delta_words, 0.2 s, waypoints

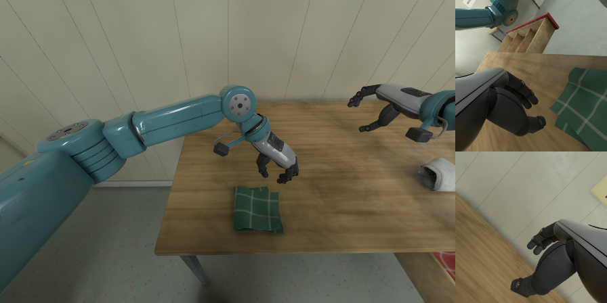R 359 245 386, -8 87 49, -15 -50 85, 59, tips 15 10 124, 21 84 125, 4 84 125. L 120 352 261, 7 99 9, -92 3 38, 25, tips 16 -29 124, 21 -67 125, 4 -70 125. Base. Head 0 45. Camera 1227, 0 71 71, 100 0 0

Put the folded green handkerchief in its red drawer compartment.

R right 0 open 1t500500500i500500500m500501500 L right 3 down 18 near 1 tipaway 1 cw 4 tipright 1 close 5t500495499i500504500m500502500 B500500500
